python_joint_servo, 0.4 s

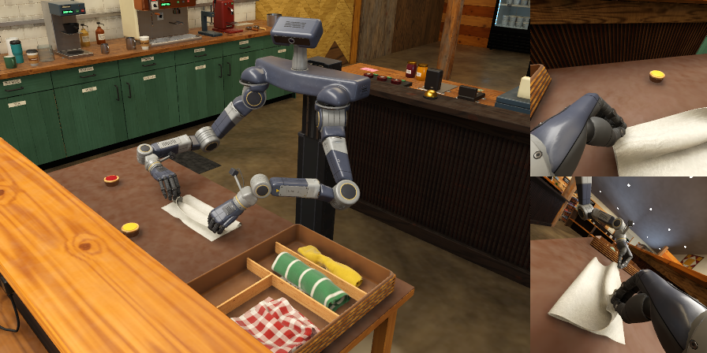R joints 44 48 -47 50 101 -94 -94, 524 -204 48, 4 52 -86, 6 85 52, 0, tips 14 48 121, 22 52 125, 3 55 126, -13 48 122, -28 50 109. L joints 49 46 -80 91 46 -48 49, 562 73 57, 2 -59 -81, -100 -4 0, 0, tips 14 -42 124, 21 -48 125, 2 -47 126, -13 -47 121, -27 -49 109. Torso joints 593. Base. Camera 1449 1241 964, -63 -64 -44, -71 70 0
right.servo_j([0.768, 0.837, -0.822, 0.878, 1.762, -1.646, -1.647])
right.gripper.move(0.000)
right.move_thumb(0.014, 0.048, 0.121)
right.move_index(0.022, 0.052, 0.125)
right.move_middle(0.003, 0.055, 0.126)
right.move_ring(-0.013, 0.048, 0.122)
right.move_little(-0.028, 0.050, 0.109)
left.servo_j([0.848, 0.798, -1.392, 1.583, 0.809, -0.836, 0.861])
left.gripper.move(0.000)
left.move_thumb(0.014, -0.042, 0.124)
left.move_index(0.021, -0.048, 0.125)
left.move_middle(0.002, -0.047, 0.126)
left.move_ring(-0.013, -0.047, 0.121)
left.move_little(-0.027, -0.049, 0.109)
torso.move(0.593)
base.move(0.000, 0.000, 0.000)

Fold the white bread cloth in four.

right.servo_j([0.730, 0.852, -0.828, 0.796, 1.750, -1.619, -1.705])
right.move_thumb(0.018, 0.066, 0.112)
right.move_index(0.020, 0.039, 0.119)
right.move_middle(0.004, 0.046, 0.121)
left.servo_j([0.808, 0.791, -1.399, 1.507, 0.777, -0.798, 0.844])
left.move_thumb(0.019, -0.069, 0.111)
left.move_index(0.019, -0.032, 0.117)
left.move_middle(0.005, -0.039, 0.121)
